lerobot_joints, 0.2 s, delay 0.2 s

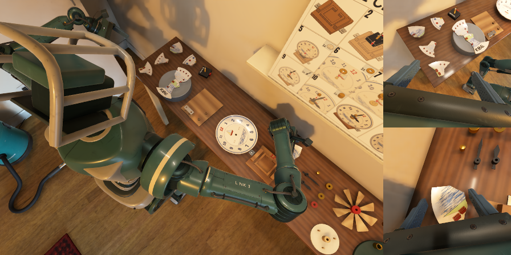R joints 73 76 -98 96 -133 78 112, 420 -562 29, 10 -57 -81, -98 -19 2, 86. L joints 88 92 -85 113 -62 63 -46, 410 336 204, 32 -55 -77, -87 -49 -1, 110. Torso joints 375. Base. Camera 15 -349 906, 28 25 -93, 54 -84 -6
{"right_j1.pos": 73.3, "right_j2.pos": 76.5, "right_j3.pos": -98.0, "right_j4.pos": 96.5, "right_j5.pos": -132.7, "right_j6.pos": 77.6, "right_j7.pos": 111.8, "right_grip.pos": 79, "left_j1.pos": 88.0, "left_j2.pos": 92.5, "left_j3.pos": -85.3, "left_j4.pos": 113.4, "left_j5.pos": -61.8, "left_j6.pos": 62.6, "left_j7.pos": -46.0, "left_grip.pos": 100, "t1.pos": 374.5, "forward.pos": 0.0, "left.pos": 0.0, "turn_left.pos": 0.0}

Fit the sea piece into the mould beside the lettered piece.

{"right_j1.pos": 72.1, "right_j2.pos": 76.0, "right_j3.pos": -98.4, "right_j4.pos": 95.2, "right_j5.pos": -133.2, "right_j6.pos": 75.9, "right_j7.pos": 112.3, "right_grip.pos": 79, "left_j1.pos": 88.0, "left_j2.pos": 92.4, "left_j3.pos": -85.3, "left_j4.pos": 113.3, "left_j5.pos": -61.8, "left_j6.pos": 62.6, "left_j7.pos": -46.0, "left_grip.pos": 100, "t1.pos": 374.5, "forward.pos": -0.1, "left.pos": 0.1, "turn_left.pos": 0.0}
